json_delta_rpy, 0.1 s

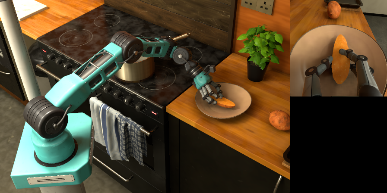R 664 199 29, 58 -58 -57, -64 -76 12, 37, tips 0 -21 121, 19 8 120, 0 31 123, -19 21 123. Camera 370 -972 1049, 0 77 -64, 100 -5 -6

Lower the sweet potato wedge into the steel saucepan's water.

{"arm": {"grip": 0.21}}
